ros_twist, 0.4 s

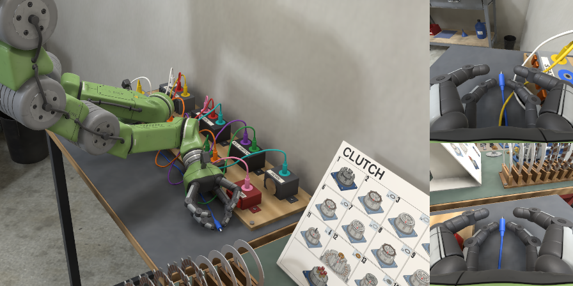R 433 -316 27, -16 -90 -40, -99 17 0, 36, tips 18 -26 131, 18 26 130, -18 15 146, -18 -12 146. L 438 276 32, -11 91 -41, 99 12 -1, 36, tips 18 26 131, 18 -26 130, -18 -16 147, -18 16 146. Base. Camera -161 -1246 904, 45 72 -52, 85 -53 1

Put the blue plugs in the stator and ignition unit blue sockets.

right_twist: {linear: {x: 0.002, y: 0.005, z: -0.002}, angular: {x: 0.00, y: 0.00, z: -0.02}}
right_gripper: {position: 0.036}
right_thumb: {thumb_x: 0.000, thumb_y: 0.000, thumb_z: 0.000}
right_index: {index_x: 0.000, index_y: 0.000, index_z: 0.000}
right_middle: {middle_x: 0.000, middle_y: -0.008, middle_z: 0.000}
right_ring: {ring_x: 0.000, ring_y: 0.005, ring_z: 0.001}
left_twist: {linear: {x: 0.005, y: 0.000, z: -0.015}, angular: {x: 0.00, y: 0.00, z: 0.00}}
left_gripper: {position: 0.037}
left_thumb: {thumb_x: 0.000, thumb_y: 0.000, thumb_z: 0.000}
left_index: {index_x: 0.000, index_y: 0.000, index_z: 0.000}
left_middle: {middle_x: 0.000, middle_y: 0.000, middle_z: 0.000}
left_ring: {ring_x: 0.000, ring_y: 0.000, ring_z: 0.000}
cmd_vel: {linear: {x: 0.000, y: 0.000}, angular: {z: 0.000}}
